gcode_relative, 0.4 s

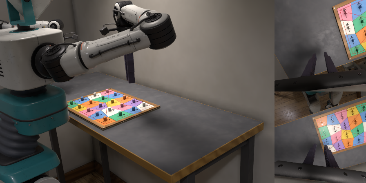R 357 -213 168, 0 1 -100, 55 84 1, 32. L 379 300 92, 1 -1 -100, -35 -94 0, 32. Base. Camera -442 -1071 515, 66 68 -33, 70 -71 -8

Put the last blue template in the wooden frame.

T1 G91 G1 X0.8 Y-57.1 Z3.2 A0.2 B0.2 C4.3 S31.5
